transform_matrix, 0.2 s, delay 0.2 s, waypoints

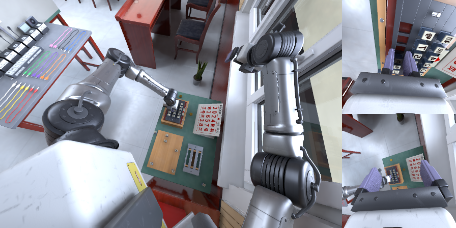R 633 205 517, 35 45 -82, 57 -80 -19, 94. L 384 350 97, 0 0 -100, 66 -75 0, 24. Base. Head 57 68. Camera 191 48 875, 20 31 -93, 84 -54 0
right matrix: 0.742 0.574 0.347 0.633 0.405 -0.795 0.451 0.205 0.534 -0.194 -0.823 0.517; gripper: 0.094
left matrix: 0.751 0.660 0.001 0.384 0.660 -0.751 0.000 0.350 0.000 0.001 -1.000 0.097; gripper: 0.024
base: 0.000 0.000 0.000
head: 0.998 1.188

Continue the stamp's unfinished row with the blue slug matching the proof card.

right matrix: 0.745 0.571 0.345 0.633 0.403 -0.797 0.449 0.206 0.531 -0.196 -0.824 0.518
left matrix: 0.746 0.665 0.000 0.368 0.665 -0.746 0.000 0.325 0.000 0.000 -1.000 0.127; gripper: 0.028
head: 0.990 1.187
